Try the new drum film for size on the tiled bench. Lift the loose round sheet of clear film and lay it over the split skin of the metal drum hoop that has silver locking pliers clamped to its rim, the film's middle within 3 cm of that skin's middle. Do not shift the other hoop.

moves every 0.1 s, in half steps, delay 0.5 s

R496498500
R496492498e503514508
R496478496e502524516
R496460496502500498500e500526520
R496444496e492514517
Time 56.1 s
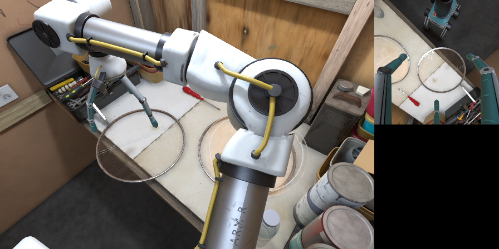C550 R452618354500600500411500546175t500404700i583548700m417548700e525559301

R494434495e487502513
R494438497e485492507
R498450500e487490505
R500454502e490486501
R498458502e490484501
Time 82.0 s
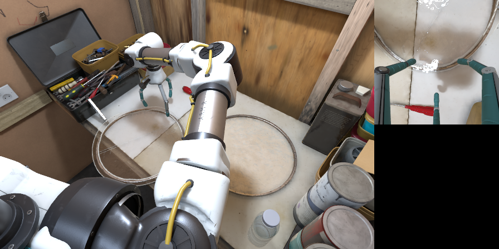C550 R463679425499600500454499589127t500430700i560535700m440534699e515581352

R498456498
hold
hold
hold
hold
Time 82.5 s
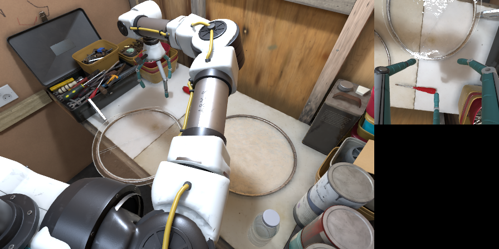C550 R465653428498600500454499589127t500430700i560535700m440534699e514568350

hold
hold
hold
hold
hold
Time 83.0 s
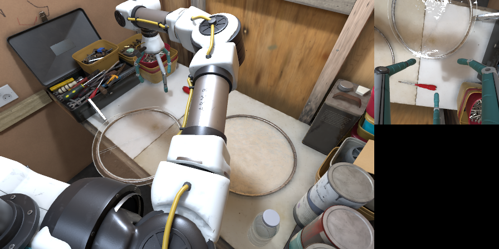C550 R465648428499600500454499589127t500430700i560535700m440534699e514566350

hold
hold
hold
hold
hold
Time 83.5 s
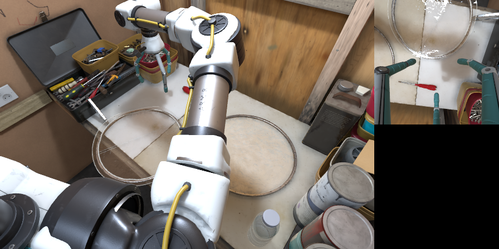C550 R465648428499600500454499589127t500430700i560535700m440534699e514566350

done
